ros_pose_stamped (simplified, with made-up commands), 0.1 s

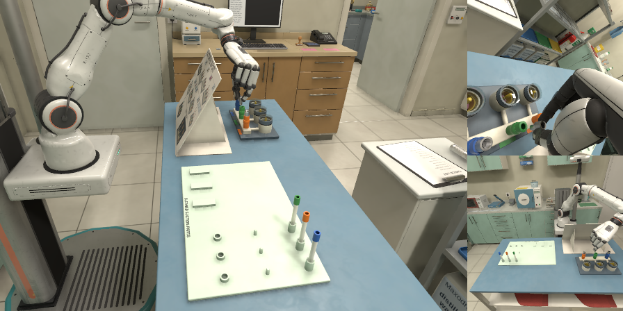R 660 163 130, -17 -22 -96, 65 -75 6, 1, tips 22 50 176, 23 80 178, 9 64 89, -14 61 79, -31 60 72. Base. Camera 440 -939 541, 15 84 -52, 99 -16 4
pose: {position: {x: 0.6601, y: 0.1631, z: 0.1299}, orientation: {x: 0.929, y: 0.343, z: -0.117, w: 0.074}}
gripper: {position: 0.0005}
thumb: {thumb_x: 0.0222, thumb_y: 0.0503, thumb_z: 0.1759}
index: {index_x: 0.0229, index_y: 0.0802, index_z: 0.1777}
middle: {middle_x: 0.0095, middle_y: 0.0640, middle_z: 0.0892}
ring: {ring_x: -0.0143, ring_y: 0.0607, ring_z: 0.0792}
little: {little_x: -0.0314, little_y: 0.0596, little_z: 0.0719}
base: {forward: 0.0000, left: 0.0000, turn_left: 0.000}

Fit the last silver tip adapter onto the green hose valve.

pose: {position: {x: 0.6625, y: 0.1656, z: 0.1288}, orientation: {x: 0.929, y: 0.343, z: -0.117, w: 0.074}}
gripper: {position: 0.0000}
thumb: {thumb_x: 0.0238, thumb_y: 0.0618, thumb_z: 0.1722}
index: {index_x: 0.0245, index_y: 0.0707, index_z: 0.1746}
middle: {middle_x: 0.0094, middle_y: 0.0640, middle_z: 0.0890}
ring: {ring_x: -0.0146, ring_y: 0.0608, ring_z: 0.0792}
little: {little_x: -0.0308, little_y: 0.0596, little_z: 0.0719}
base: {forward: 0.0000, left: -0.0001, turn_left: 0.000}
